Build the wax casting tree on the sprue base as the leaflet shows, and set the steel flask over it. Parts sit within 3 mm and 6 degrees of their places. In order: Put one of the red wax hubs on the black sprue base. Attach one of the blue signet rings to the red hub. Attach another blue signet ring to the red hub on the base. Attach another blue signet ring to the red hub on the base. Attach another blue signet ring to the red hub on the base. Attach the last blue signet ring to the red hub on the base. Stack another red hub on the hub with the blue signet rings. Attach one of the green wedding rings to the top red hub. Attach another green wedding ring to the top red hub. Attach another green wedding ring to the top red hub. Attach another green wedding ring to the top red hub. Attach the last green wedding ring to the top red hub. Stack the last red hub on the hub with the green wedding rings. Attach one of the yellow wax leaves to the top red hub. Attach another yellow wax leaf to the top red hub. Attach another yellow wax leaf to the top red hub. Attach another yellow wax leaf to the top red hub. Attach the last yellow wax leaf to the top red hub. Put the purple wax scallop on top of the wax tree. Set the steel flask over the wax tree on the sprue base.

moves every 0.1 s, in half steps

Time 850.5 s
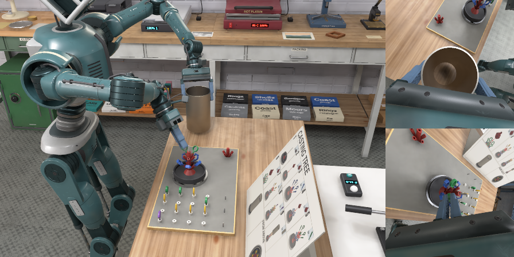C531 R487687526546578458540439431006e453612482 L499682600507583445401500487099e457604687

R498500499
hold
hold
R500500500500500500515
hold
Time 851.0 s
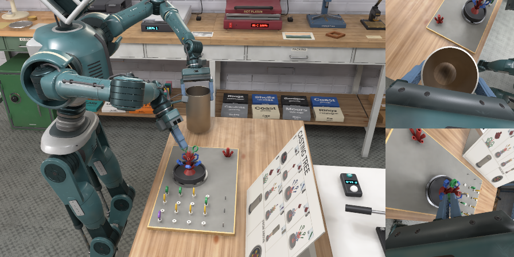C531 R487687526546578457540439432009e453612482 L499682600507583445401500487099e457604687

hold
hold
hold
hold
R495490506
R492480511500498500500
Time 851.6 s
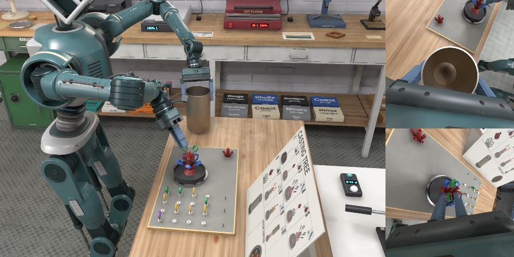C531 R487686527546578458540439432021e453612482 L499682600507583445401500487099e457604687

R485472506504492505500
R480474493507484510500
R480488467512476514500
R478506446513472515500e422492408
R486516436515470517500e409500408
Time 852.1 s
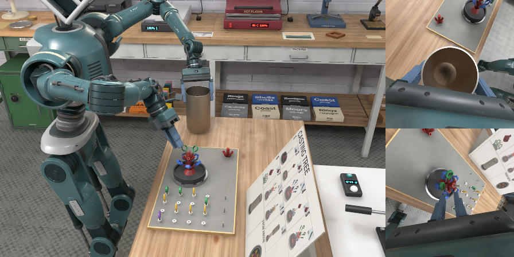C531 R482684519543586474559451436021e442608469 L499682600507583445401500487099e456604687

R497520438515470517500e409506421
R515522441515470517500
R531524443514470518500
R540524445514468518500
R541524443515468517500
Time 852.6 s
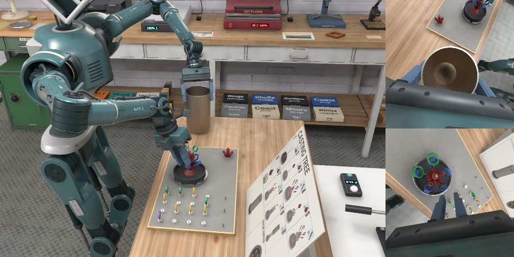C531 R488690504532595498582471450021e424611454 L499682600507583445401500487099e457604687

R539524442513470515500
R539524442513470515500
R540522445512468517500
R538524443514468518500
R536524442515468517500
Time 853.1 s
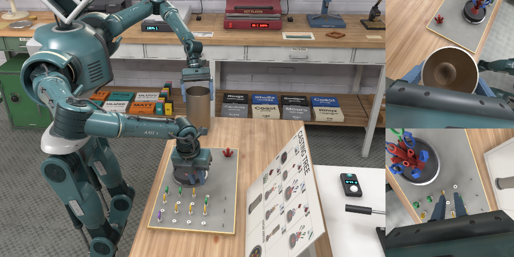C531 R499697489514597518596491472021e424615454 L499682600507583445401500487099e457603687

R533524447513470515500
R523522463512476511500
R514520478508482509500
R506512489
hold
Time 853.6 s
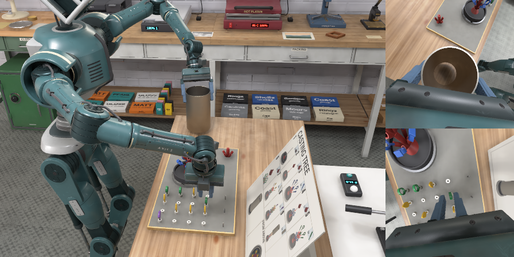C531 R504701482502596527599501488021e432622458 L499682600507583445401500487099e457603687

hold
R498500499500500500500
hold
hold
hold
R500504500
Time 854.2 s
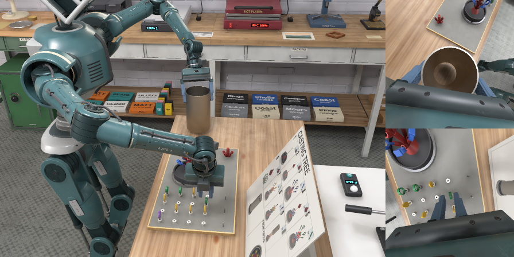C531 R503701482502596527599501488021e432622458 L499682600507583445401500487099e457604687

R501512498
R500520497
R498522499
R498518499
R500512500
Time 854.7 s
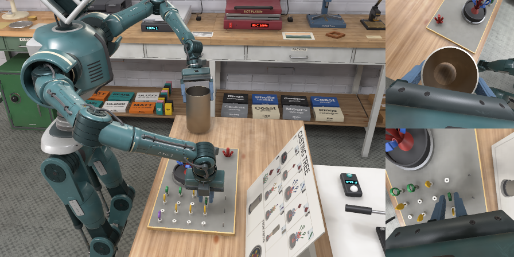C531 R504706481502596527599501488021e433624459 L499682600507583445401500487099e457604687

R500506500
hold
hold
R498500499500500500480
hold
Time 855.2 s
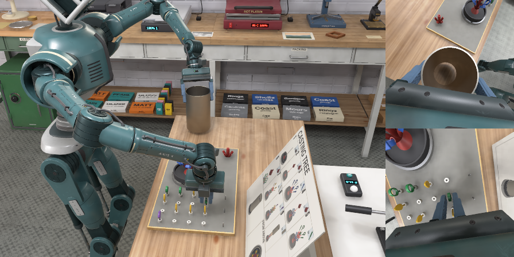C531 R504707481502596527599501488015e433625459 L499682600507583445401500487099e457604687

hold
hold
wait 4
R499490502
R499480504e503482500
R498466519501504508500e508476506
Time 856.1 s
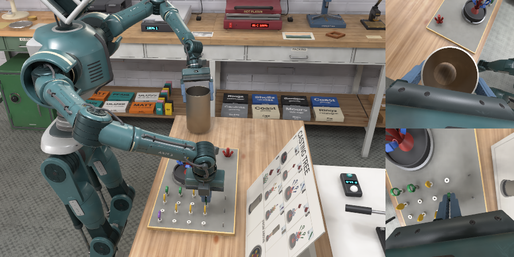C531 R504705481502596527599501488006e433623459 L499682600507583445401500487099e457604687

R497458540504508518500
R495452556505514526500
R493450568509516532500
R494448574509518534500
R494450574509518534500
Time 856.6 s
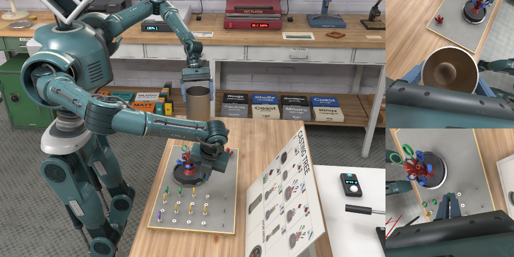C531 R503693496483593533594526476006e441619466 L499682600507583445401500487099e457604687

R493450575507518533500e537484541
R493450572507516533500
R491460564509516532500
R488478552508514529500
R487498530505510519500
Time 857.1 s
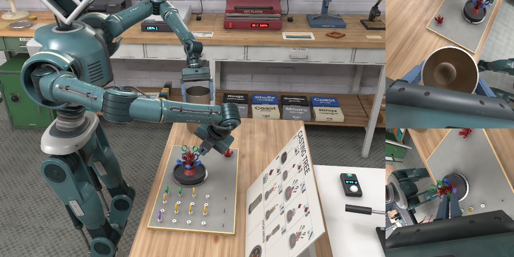C531 R501682514463582543578553466006e449618475 L499682600507583445401500487099e456604687

R487510513503506512500
R492510504502504507500
hold
R500500500
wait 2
R498500499
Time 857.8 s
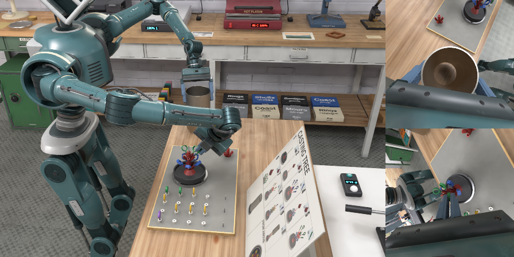C531 R499683516460579546573558464006e450620476 L499682600507583445401500487099e456604687

hold
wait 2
R497502500501500498500
R496504499
R493508500504498498500
R493508500
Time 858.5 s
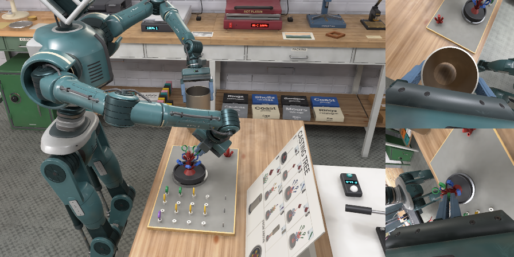C531 R498685516460579547574558466006e449620475 L499682600507583445401500487099e456604687

R492508501
R493508502
R493510502502500504500
R494508501504500505500
R497506500504500505500
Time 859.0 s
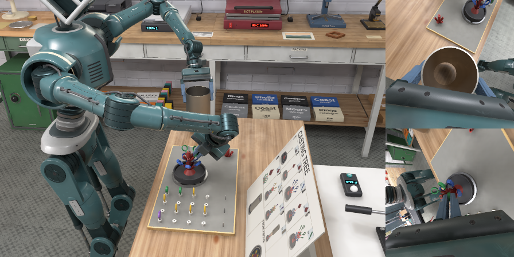C531 R497687516459577548573560467006e449622475 L499682600507583445401500487099e456604687

R497504500
hold
hold
hold
R500498500499500502500
R500498500499502502515
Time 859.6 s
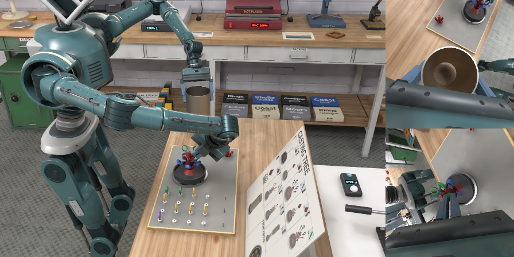C531 R497687516457576549572561467006e450623475 L499682600507583445401500487099e456604687

hold
hold
hold
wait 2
R505492496
R509484492498500499500
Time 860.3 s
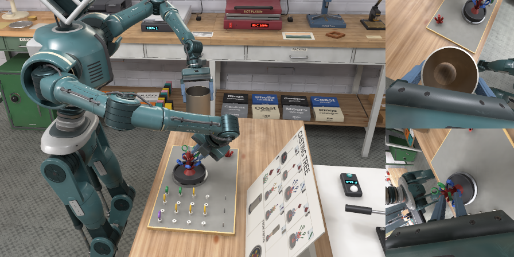C531 R497687516457576549571561466021e450623476 L499682600507583445401500487099e456604687

R503488480497496490500e491482488
R488500466495490481500e474474468
R470512457492486474500
R454524458493486470500
R446528462493484467500
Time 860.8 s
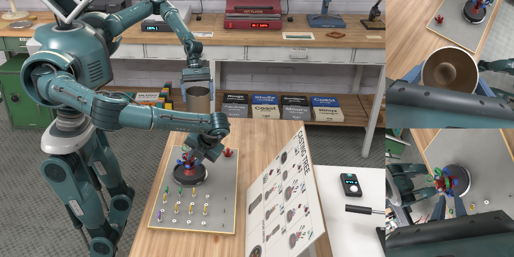C531 R494687509466584542582549469021e441618466 L499682600507583444401500487099e457603687

R444528465491484466500
R444526465490484467500
R443528466491484468500
R444528468491484468500
R447528470491484468500e421502465
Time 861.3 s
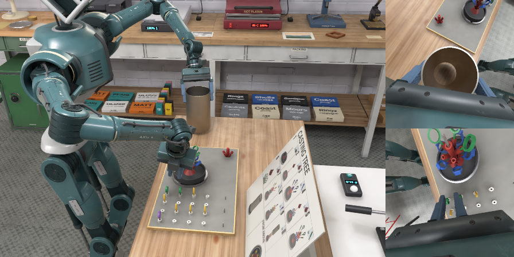C531 R479695499488594532596519480021e419617451 L499682600507583444401500487099e457603687

R461524478494486475500
R477520487496490482500
R489514494497496490500
R497506498
hold
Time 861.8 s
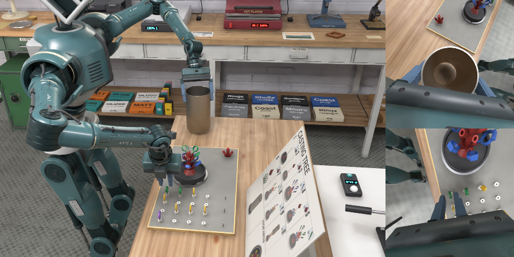C531 R472701495502596527599501488021e409618447 L499682600507583445401500487099e456604687

hold
hold
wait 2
R500506500
R499514502
R499520502
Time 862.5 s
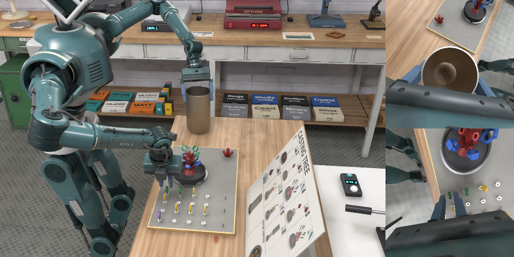C531 R472702495502596527599501488021e410619448 L499682600507583445401500487099e457604687

R499524502
R500520500
R500514500
R498506499
hold
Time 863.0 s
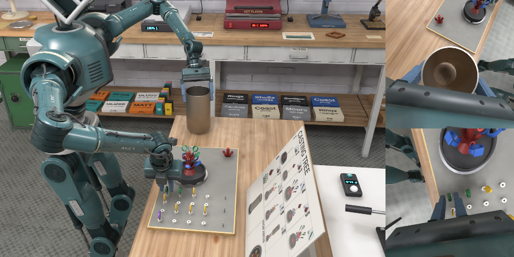C531 R472707495502596527599501488021e412620448 L499682600507583445401500487099e457604687

hold
R500500500500500500480
hold
hold
hold
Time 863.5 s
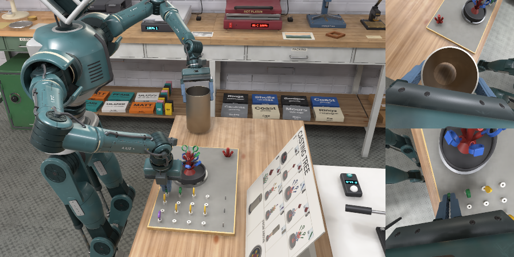C531 R472707495502596527599501488006e412620448 L499682600507583445401500487099e457604687

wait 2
R499490502
R499480502500500497500
R503468512500496490500
R508458526501490483500
R511452538501486476500
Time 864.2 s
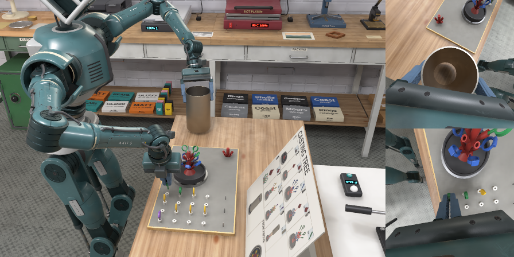C531 R473700498507596527600495492006e409619447 L499682600507583445401500487099e457604687

R513450545500484470500
R514450548500484467500
R514450548501484466500e487488497
R512448550501482466500
R512450550500482467500
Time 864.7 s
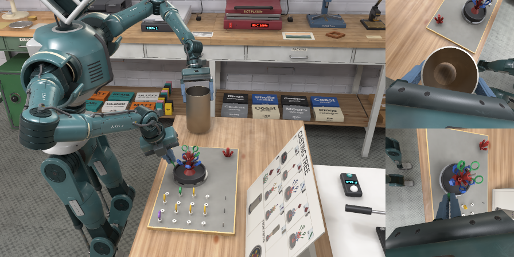C531 R477687511531590530594466507006e405617446 L499682600507583444401500487099e457604687

R516462542501484468500
R516480532502486471500
R513498520501490478500
R511510508501492486500
R506510502500496493500
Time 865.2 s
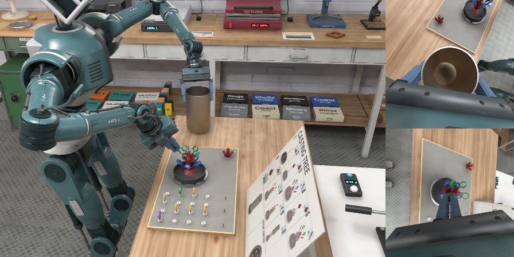C531 R481683518547581535582446517006e405618446 L499682600507583445401500487099e457604687

hold
hold
R498500499
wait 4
R500502500501500498500
R501506498502502497500
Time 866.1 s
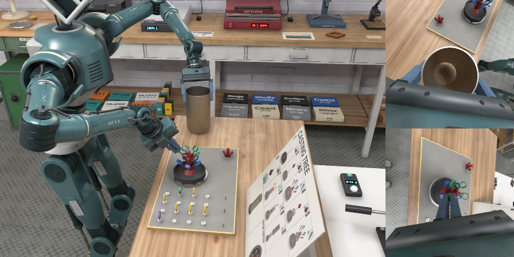C531 R481684518548581535582445517006e405618446 L499682600507583445401500487099e457604687

R501508498502502497500
R503508500502500497500
R504508501
R504508501501500498500
R504508501502500497500
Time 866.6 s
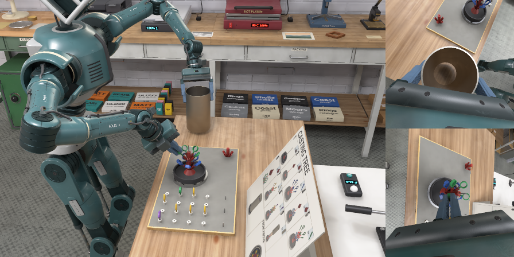C531 R482686518550579536580443515006e406619446 L499682600507583445401500487099e457604687

R503508500502500494500
R501506498502500494500
R500502500501500496500
hold
R500500500
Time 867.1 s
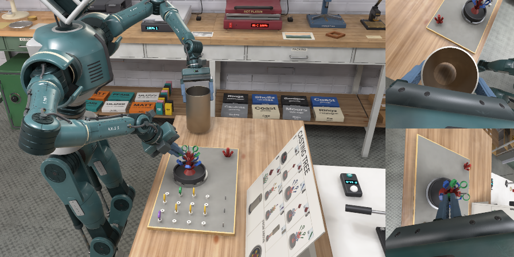C531 R483688518552577537578439515006e405620446 L499682600507583445401500487099e457604687

hold
hold
R500500500500500500515
hold
hold
R497498500
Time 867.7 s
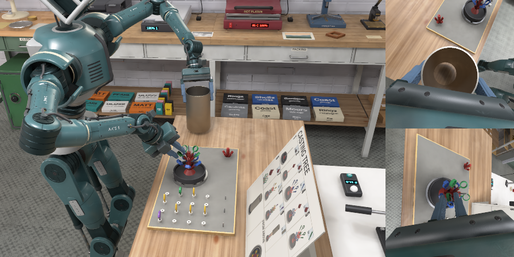C531 R483688518552577537578439515021e405620446 L499682600507583445401500487099e457604687

hold
hold
hold
R494492498
R488486493499502502500
R486488482498506509500
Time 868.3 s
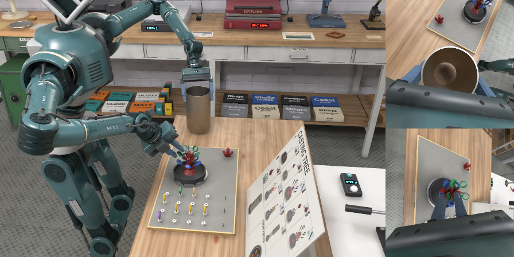C531 R482686517552577537579440514021e403620446 L499682600507583445401500487099e457604687

R492498471498508519500
R500512460497512528500
R504524455496514532500
R505526451495516534500
R505526451496516535500e533484510
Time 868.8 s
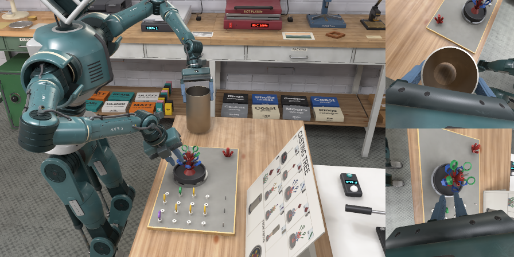C531 R482690507536589529592461506021e406618446 L499682600507583445401500487099e457604687

R505526451496516535500e533486510
R504526452495516534500
R503532457493516535500
R504534465495516534500
R503534477497514528500
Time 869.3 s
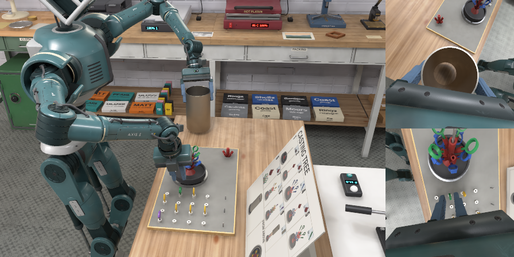C531 R483697496510597522599492493021e416616450 L499682600507583445401500487099e456604687

R500528487497510520500
R498514496497504510500
hold
R500500500
hold
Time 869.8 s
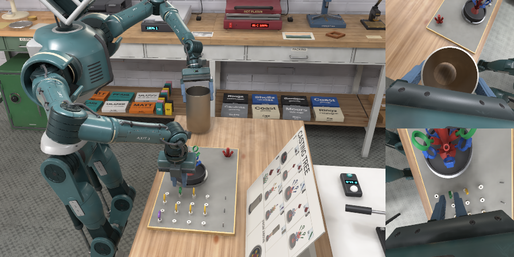C531 R483701494501598520599501489021e420617452 L499682600507583444401500487099e456604687

hold
hold
hold
R498504499
R498512499
R498520499
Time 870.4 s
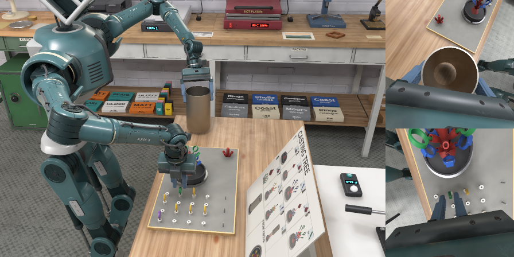C531 R483702494501598520599501488021e421617452 L499682600507583445401500487099e456604687

R500524500
R500520500
R500514500
hold
hold
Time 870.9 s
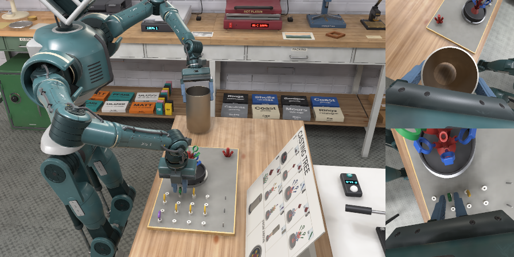C531 R483707494501598520599501489021e422619452 L499682600507583445401500487099e456604687

R500498500500500500480
hold
hold
R498500499
hold
hold
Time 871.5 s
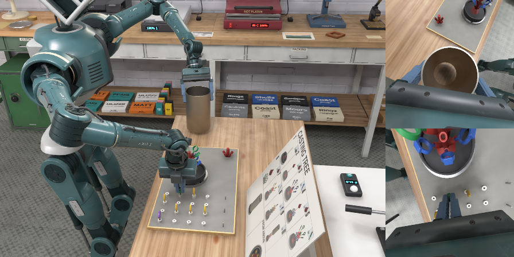C531 R483707494501598520599501489006e422619452 L499682600507583445401500487099e456604687

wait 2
R499492502
R499482502500502500500
R500476503503510502500
R501474506506518505500
R501476508510526507500e500490500
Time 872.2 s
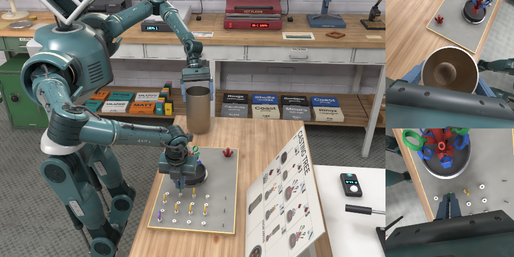C531 R483702495501598522598503482006e421618452 L499682600507583445401500487099e456604687

R503478512511530508500
R505480514511534508500
R503480512511534508500
R503478512513534510500
R503478512513534510500
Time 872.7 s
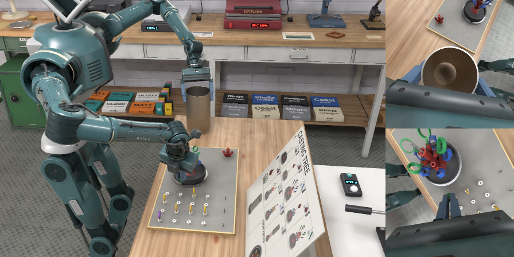C531 R484697498501595531588514454006e420617451 L499682600507583445401500487099e457603687

R503478512513534510500
R503478512512534507500
R504480511512534507500
R506480512513534510500e496492499
R505478514513534510500
